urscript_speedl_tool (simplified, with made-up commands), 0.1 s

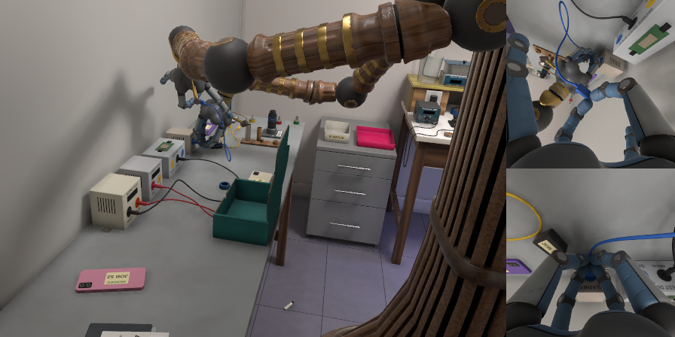R -153 621 1573, -36 93 7, -78 -26 -57, 5, tips 0 -15 178, 13 -2 177, 4 10 175, -9 -4 175. L -168 418 1449, 5 77 64, -49 58 -65, 2, tips 0 13 164, 133 0 167, 0 -8 160, -133 0 168. Base. Camera 1465, 2 42 91, 100 -5 0

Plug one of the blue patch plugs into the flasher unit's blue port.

right: speedl(in_tool([-0.003, 0.001, 0.002, 0.00, 0.00, 0.00]), a=5)
right: rq_move(255)
right: set_thumb([0.000, 0.000, 0.000])
right: set_index([0.000, 0.000, 0.000])
right: set_middle([-0.006, 0.010, 0.007])
right: set_ring([-0.014, 0.002, 0.006])
left: speedl(in_tool([0.000, 0.000, 0.000, 0.00, 0.00, 0.00]), a=5)
left: rq_move(255)
left: set_thumb([0.000, 0.000, 0.000])
left: set_index([0.000, 0.000, 0.000])
left: set_middle([0.000, 0.000, 0.000])
left: set_ring([0.000, 0.000, 0.000])
set_base([0.000, 0.000, 0.00])
